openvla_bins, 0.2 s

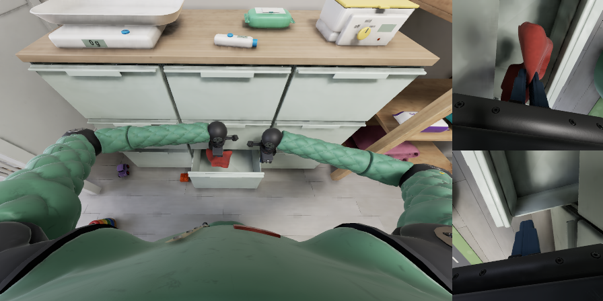R 196 53 826, 0 51 86, 1 -86 51, 0. L -40 18 823, 0 47 88, -1 88 -47, 8. Base. Head 0 56. Camera 1043, 1 -54 -84

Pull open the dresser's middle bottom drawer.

128 128 128 128 128 128 0 128 136 139 126 128 128 16 128 128 128 128 128
